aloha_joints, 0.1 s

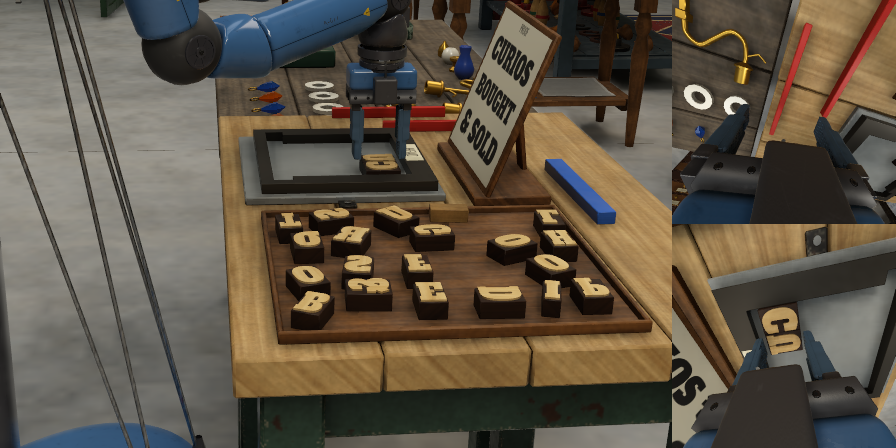R joints -22 12 91 0 -103 120, 479 -51 49, 0 0 -100, -99 13 0, 54. L joints 7 23 81 0 -104 -7, 570 275 82, 0 0 -100, 0 -100 0, 94. Torso joints 739. Base. Camera 39 -1546 536, 23 90 -36, 97 -24 2
[0.119, 0.404, 1.411, 0.000, -1.815, -0.119, 1.00, -0.393, 0.214, 1.584, -0.001, -1.798, 2.089, 0.57, 0.739, 0.000, 0.000, 0.000]

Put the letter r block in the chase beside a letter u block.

[0.118, 0.403, 1.414, -0.001, -1.816, -0.118, 1.00, -0.354, 0.178, 1.693, -0.001, -1.871, 1.963, 0.57, 0.739, 0.000, 0.000, 0.000]
